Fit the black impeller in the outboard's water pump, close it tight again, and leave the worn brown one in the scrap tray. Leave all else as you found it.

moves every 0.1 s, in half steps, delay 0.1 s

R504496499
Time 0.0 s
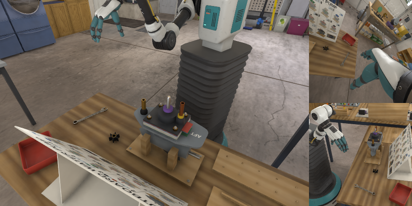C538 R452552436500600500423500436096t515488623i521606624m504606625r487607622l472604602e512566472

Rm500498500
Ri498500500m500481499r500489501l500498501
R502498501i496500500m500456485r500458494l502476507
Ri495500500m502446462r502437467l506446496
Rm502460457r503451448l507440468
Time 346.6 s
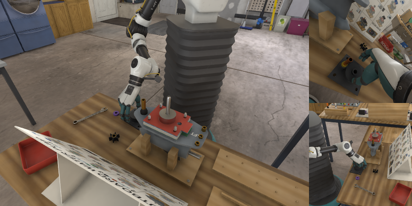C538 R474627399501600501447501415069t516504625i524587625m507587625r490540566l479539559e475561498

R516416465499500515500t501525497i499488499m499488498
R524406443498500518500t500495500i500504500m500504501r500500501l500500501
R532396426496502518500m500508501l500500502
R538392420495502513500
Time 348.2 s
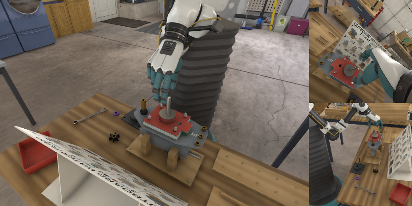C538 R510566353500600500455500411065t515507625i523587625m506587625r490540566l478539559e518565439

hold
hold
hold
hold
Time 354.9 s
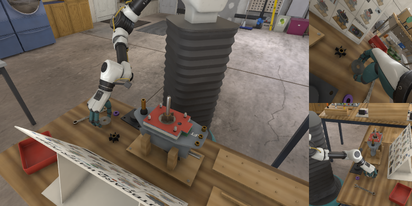C538 R443630389500600500447500415045t515516624i524577625m506574625r490543556l478541551e460552485

R503514499
R503506499t502517497i499491499m500494499
Rt501506500i499497500m500498500
Rt500499500i500501500m500501500
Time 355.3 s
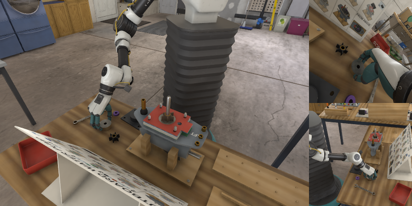C538 R444633389500600500447500415046t516515624i524577625m506575625r490543556l478541551e462554484

R502498501500500500500t500497500i500503500m500503500
Rt500496500i500505500m500505500
Rt500493500i500508500m500510500r500500503l500499502
Rt500495500i500505500m500507500r500499504l500498505
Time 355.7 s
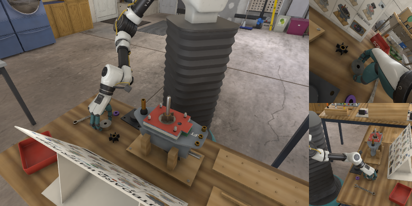C538 R444633389500600500447500415054t516511625i524582625m506579625r490543556l478541551e462554485

Rt499498500r500498507l500499504
Rm500501500
Rr500501503l501500502
Rr500500502
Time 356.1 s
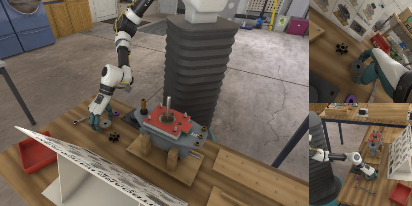C538 R444633389500600500447500415062t515508625i524586625m506585625r490541563l478540556e462554485

Rr500500502l500500502
Rr500499502l500500502
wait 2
Rl500499501
R501498496
hold
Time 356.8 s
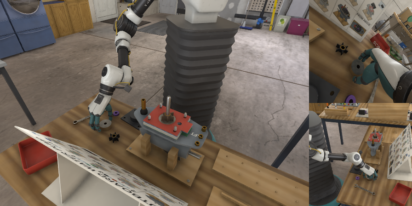C538 R443633389500600500447500415062t515508625i524586625m506585625r490540566l478539559e462554484

hold
Rl501500500
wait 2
R502472501t500504500i500496500m500496501
R503450499
R509436493502498505500m500497500
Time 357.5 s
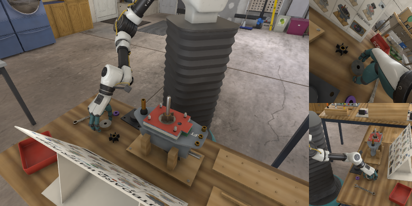C538 R443631389500600500447500415058t515510625i524583625m506583626r490540566l479539560e459551485

R520440486504498512500t500504500i499497500m500498499
R543436468507496517500t500499500i500499500m500500499
R564428455505496521500t500500499m500501500
R583420444504496518500i500501500
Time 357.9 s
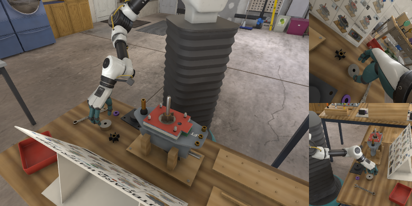C538 R448619385492600503449498414054t515512625i524581625m506581625r490540566l479539560e459551482

R590414442502498513500
R594410443499498508500
R595408446499498504500t500500501
R595410450499498497500
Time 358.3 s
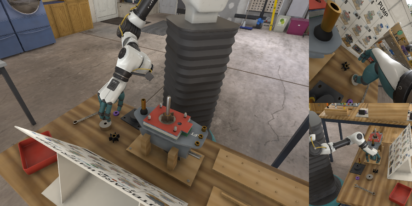C538 R464603374484599503450495413054t515512624i524581625m506582625r490540566l479539560e473562473

R597412453498496493500
R602416455499494491500
R605418454498492489500
R606420452498490487500
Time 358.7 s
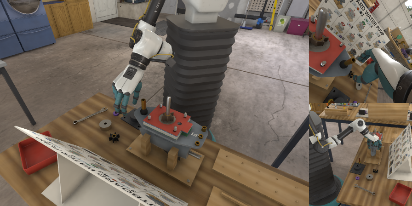C538 R480589367487599502452495412054t515512625i524581625m506582625r490540566l479539560e485567463

R601420452498488487500
R599420454500484487500
R591424457499484489500
R576436465499486491500
